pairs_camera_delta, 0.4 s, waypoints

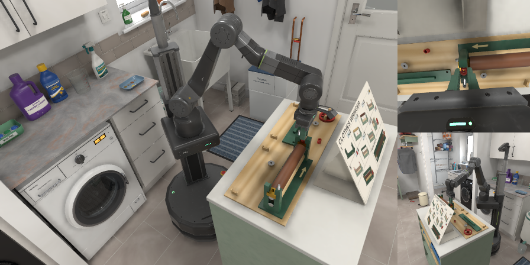R 430 10 1065, 15 74 65, -58 60 -54, 16. Base. Camera 937, -15 -74 -66

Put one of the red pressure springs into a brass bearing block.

position x=-1 y=+0 z=+0 grip=+16
